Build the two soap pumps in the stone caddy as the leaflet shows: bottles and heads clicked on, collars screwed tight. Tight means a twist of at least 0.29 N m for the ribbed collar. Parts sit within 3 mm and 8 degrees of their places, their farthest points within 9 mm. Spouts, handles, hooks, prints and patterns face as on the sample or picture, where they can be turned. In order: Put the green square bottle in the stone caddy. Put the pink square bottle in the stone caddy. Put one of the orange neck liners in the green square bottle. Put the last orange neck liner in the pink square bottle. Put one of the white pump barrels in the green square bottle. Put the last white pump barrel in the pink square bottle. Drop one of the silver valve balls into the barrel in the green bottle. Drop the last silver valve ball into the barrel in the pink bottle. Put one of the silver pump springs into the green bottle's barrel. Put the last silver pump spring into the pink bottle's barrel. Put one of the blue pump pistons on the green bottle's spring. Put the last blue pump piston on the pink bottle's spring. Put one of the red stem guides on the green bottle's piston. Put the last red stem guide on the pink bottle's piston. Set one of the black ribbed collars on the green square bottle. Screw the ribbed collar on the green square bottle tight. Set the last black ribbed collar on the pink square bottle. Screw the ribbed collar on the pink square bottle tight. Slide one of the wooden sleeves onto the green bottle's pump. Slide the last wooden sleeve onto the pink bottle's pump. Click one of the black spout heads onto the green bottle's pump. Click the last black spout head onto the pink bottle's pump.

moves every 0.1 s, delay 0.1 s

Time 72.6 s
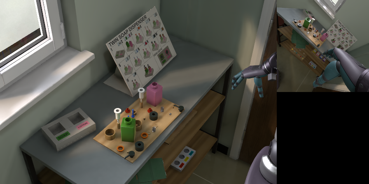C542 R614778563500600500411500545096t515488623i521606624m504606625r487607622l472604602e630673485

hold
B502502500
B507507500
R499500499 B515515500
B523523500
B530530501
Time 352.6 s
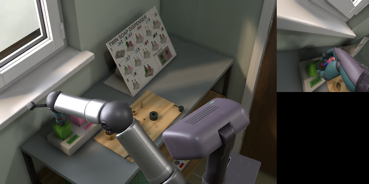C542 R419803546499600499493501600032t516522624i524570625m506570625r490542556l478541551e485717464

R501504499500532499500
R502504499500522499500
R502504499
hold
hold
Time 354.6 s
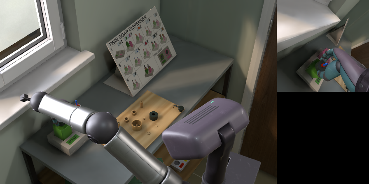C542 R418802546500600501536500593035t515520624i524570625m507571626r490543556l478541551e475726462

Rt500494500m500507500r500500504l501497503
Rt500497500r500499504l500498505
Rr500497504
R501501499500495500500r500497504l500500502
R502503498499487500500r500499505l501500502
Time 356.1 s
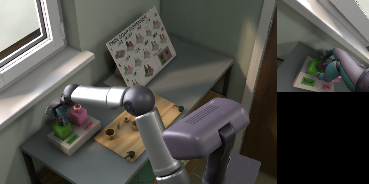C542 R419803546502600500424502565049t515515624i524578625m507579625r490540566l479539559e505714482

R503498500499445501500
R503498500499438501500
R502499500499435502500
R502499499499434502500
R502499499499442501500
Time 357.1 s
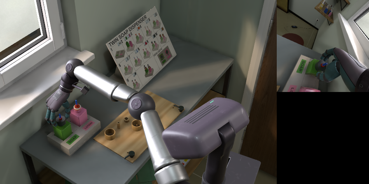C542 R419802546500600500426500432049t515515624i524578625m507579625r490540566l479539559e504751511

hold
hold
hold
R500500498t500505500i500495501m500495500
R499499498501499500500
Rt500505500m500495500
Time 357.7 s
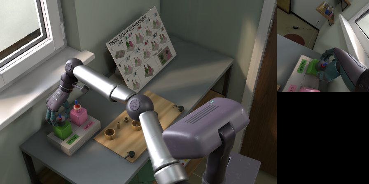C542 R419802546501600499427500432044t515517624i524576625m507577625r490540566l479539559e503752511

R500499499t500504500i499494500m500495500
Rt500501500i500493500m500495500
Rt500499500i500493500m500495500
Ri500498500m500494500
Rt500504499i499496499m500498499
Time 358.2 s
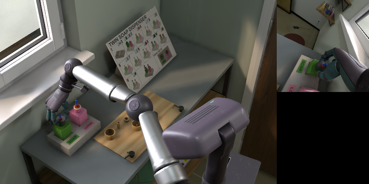C542 R418802546500600500428500431036t515518625i524569626m507570626r490540566l479539559e503752511

Rt501513498i499494498m499497498r500500498l500501499
Rt501519496i499491497m499494497r500500497l501500497
Rt501514497i499492498m499495498l501501497
Rt501513498i499491498m500494499r500500497
R501499499500503500500t501513498m500494498r500500497l501500498
R501500499500508500500t501514498i499490498l500500498
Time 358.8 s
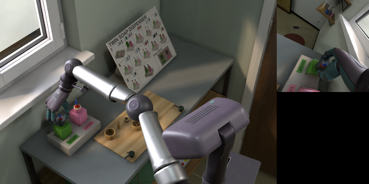C542 R418802546501600500428501431032t515521624i524568626m506569625r490540563l479540556e503752511

R501502499500517500500t501515497m500494498r500500497l500500498
R502504499500527500500l500500498
R502504500500537500500r500501497l500501498
R502504500500543500500t503517496m500493498l500501498
R502504500500546500500t504519496i498489497m500492498l500501498
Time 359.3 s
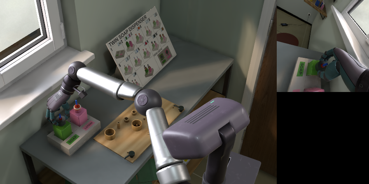C542 R418803546501600500411501454032t513521624i525567626m506569625r491540559l479540553e512744511

R502503500500547500500r499501499
R502503500500546500500r499501499l500501499
R501503500501543500500
R501503499501540500500
R501503499501536500500t505519496r500502499
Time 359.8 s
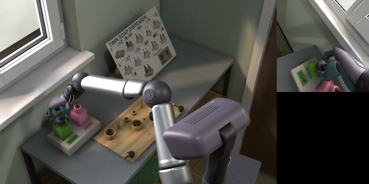C542 R418803546501600499402501518032t513521624i525567626m507569625r490542557l478542551e517725500

R502503499500533500500
R502503499500531500500
R502503499500530500500
R501503498500529499500
R501503498500526499500e472494471
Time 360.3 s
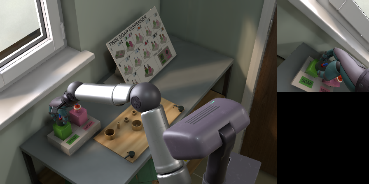C542 R418803546500600500422500562032t514521624i525567626m507568625r490543556l478542551e507715484

R501503498500520499500
R501503498500515500500
R501503498500512500500
R501503498500511499500
R501503498500511499500
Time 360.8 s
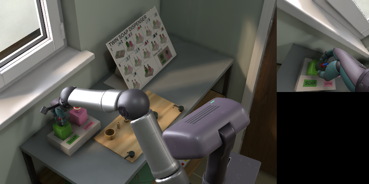C542 R418803546499600500443500582032t514521624i525567626m507569625r490543556l478542551e498713474

R501503498500516499500
R501503498500524499500
R501503498500534499500
R501504497500541499500
R501504497500544499500
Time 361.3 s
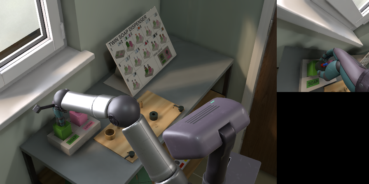C542 R419803547500600500468500595032t514521624i525568626m507569625r490543556l478542551e490714467

R501504497500545499500
R500504497500540499500
R500504497500532499500
R500504498500522499500
hold
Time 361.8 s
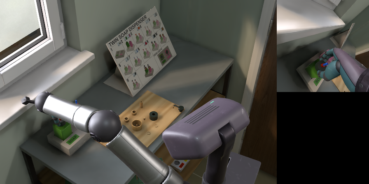C542 R419803546500600500527500596032t515522624i525568626m507569625r490543556l478542551e476724461

Rt505519496i497488497
hold
hold
R501499500500500500500
hold
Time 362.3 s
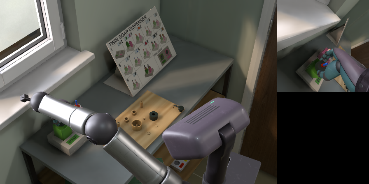C542 R419803546500600500537500593032t516521624i523568626m506568625r490543556l478542551e474726462

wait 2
R501499500
hold
Rt502519496i499488497
hold
Rt502518496i499489497
Rt501509499i499495499m500497499
Rt501500500i499500500m500501500
Rt500498500i499503500m500503500
Rt500496500i500505500m500504500
Rt500492500i500511500m500510500r500498502l500499502
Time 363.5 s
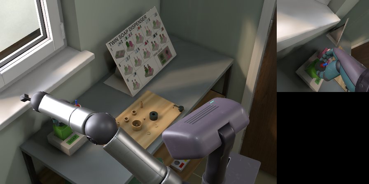C542 R419803547500600500537500593035t516519625i523569626m506570625r490543556l478542551e474726461

Rm500508500r500497504l501498503
Rt499498500i500505500r500498507l501498505
Rt499502500l500499503
R501501499500494500500r500499503
R500503497499485500500r500500502l500500502
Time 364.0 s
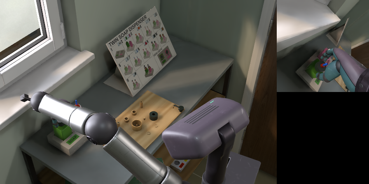C542 R419803547500600500537500593050t515513625i524579626m506579625r490541562l479540556e474726461

R500503497499471500500r500500502
R500500498499456500500r500500502
R500498500500445501500r500500502l500500502
R501496501500439501500
R501496501500441501500
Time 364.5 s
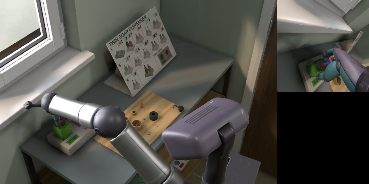C542 R418804546501600499492501600049t515515625i524579626m506579625r490540565l478539558e483718463

R501496501501445501500l501500501
R501496501501450501500
R501497501500452502500
R501497501499452502500
R502497501499450502500e546535563
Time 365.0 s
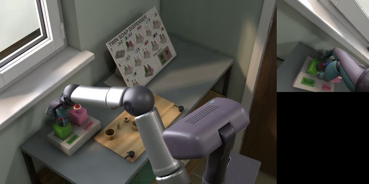C542 R418803546502600500423502563049t515515625i524579626m506579625r490540566l479539559e505714482

R502497501499444501500
R503498500499438501500
R502499500499435502500
R502500499499434502500
R502500499499443501500
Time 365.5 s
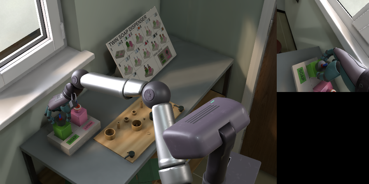C542 R418803546502600501401502486049t515515625i524579626m506579625r490540566l479539559e517733506

R501500499498456500500
R501499498498472500500
hold
R502499498500494500500
hold
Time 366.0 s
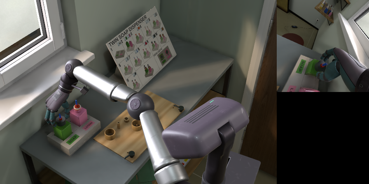C542 R418803546500600500426500432049t515515625i524579626m506579625r490540566l479539559e504751511

hold
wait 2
Rt500501500i500497500m500499500
Rt500505500i500494500m500495500
Ri500494500
Rt500505500i500493500m500495500
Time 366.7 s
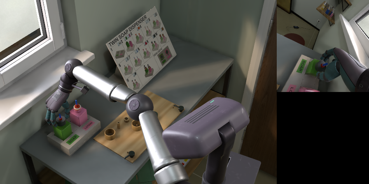C542 R418803546500600500428500431046t515516625i524576626m506577625r490540566l479539559e503751511

Rt500505500i500493500m500495500
Rt500505500i500493500m500495500
R501499499t500500499i500497499m500495500
Rm500495500
Rt500507498i499494498m500498499
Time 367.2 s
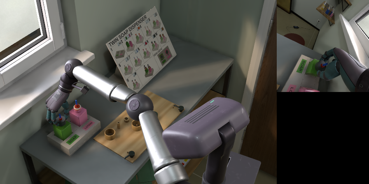C542 R418803546500600500428500431035t515520625i524569626m506570626r490540566l479539559e503751511

R501499500500503500500t501516497i499491498m500496498r500500498l500500498
R502500500500507500500t501517497i499490498m500495498r500500497
R502501499500514500500l501500497
R502502499500522500500r500500497
R501503500500528500500t503515497m499494498r500500497l501501498
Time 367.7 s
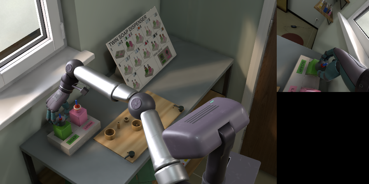C542 R418803546500600500423500436032t514521624i524568626m507569625r490540564l479539557e506749511

R502504500500532500500t504517497i498489498m499493498l500500498
R502504500500534500500t504519496i498488497m499492497r500500497l500500498
R502504500500535500500t504520496m500492497l500500498
R501504500500535500500r500501497l500501498
R502503500500535500500l500501498e507469480
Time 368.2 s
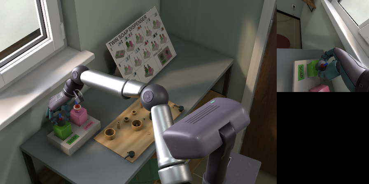C542 R418803546500600500403500476031t514522624i524568626m506569625r490540560l479540554e517736508

R502503500500535500500r500501498l500501498
R502503499500535500500
R501503499500535500500i498487497r499501499l500501499
R501503499500534499500
R501503499500533499500
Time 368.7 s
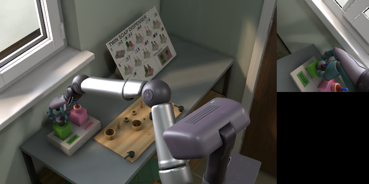C542 R418803546500600499404500527031t514522624i524568626m506569625r490541557l478541551e516723497

R501503499501531499500r500501499
R502503499501530500500
R502503499500530500500
R502503499500531499500
R502503499500532499500
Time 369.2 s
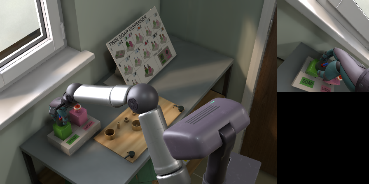C542 R418803546499600500426500567031t514522624i524568626m506569625r490542556l478542551e505714481

R501503498500532499500
R501503498500534499500
R501504498500535499500t505520496
R502503498501535499500
R502503498501531499500t508520495
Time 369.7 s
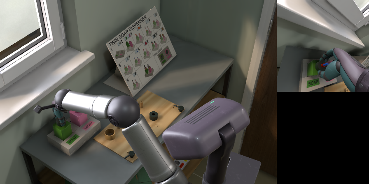C542 R418803546499600499465501594031t512522624i525567626m507569625r490542556l478542551e490714467

R501499500500497500500
hold
Rt511519495m499490497
hold
hold
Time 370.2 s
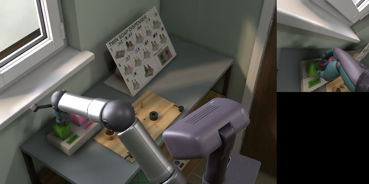C542 R418803546499600499472500596031t514522624i525568626m506569625r490542556l478542551e488715465

R500500499500505500500
R500501499500511500500t507528492i497483495m500489496r500501500
R500502499500516500500t508530491i497482494m500488496
R500502499500518500500
R501503499500518500500
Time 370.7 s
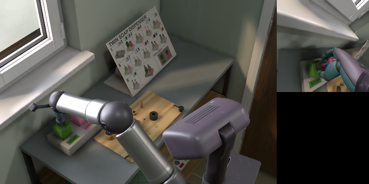C542 R418803546499600499481500598031t512522624i525567626m507569625r490543556l478542551e485716463

R501503500500517500500t512530490m499487495
R501503500500513500500
Rt515530490
hold
hold
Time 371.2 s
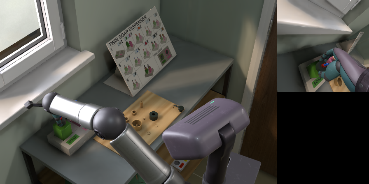C542 R418803546498600500500500600030t510522624i525566626m507569625r490543556l478542551e480719461

Rt517531490
hold
hold
R502503499500496500500t518531490
R502503499500489500500
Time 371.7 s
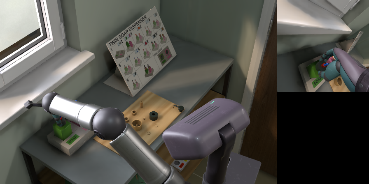C542 R418803546498600500501500600030t510522624i525566626m507569625r490543556l478542551e480719461

R502503499500489500500
hold
hold
Rt514531490i496482494
hold
